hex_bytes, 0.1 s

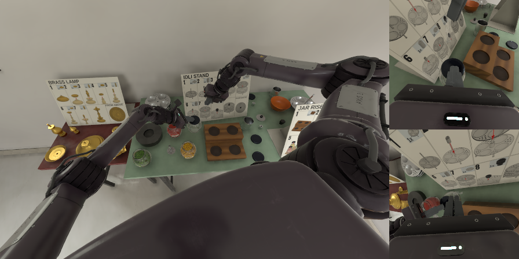R 69 505 516, -36 90 23, 93 35 10, 1. L -17 580 459, 70 60 38, 47 1 -88, 0. Base. Head -27 56. Camera 1478, 0 83 56, 100 0 0

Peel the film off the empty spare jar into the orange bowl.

8007F87FC800800800FFF800800800800800800FF9800800800800800
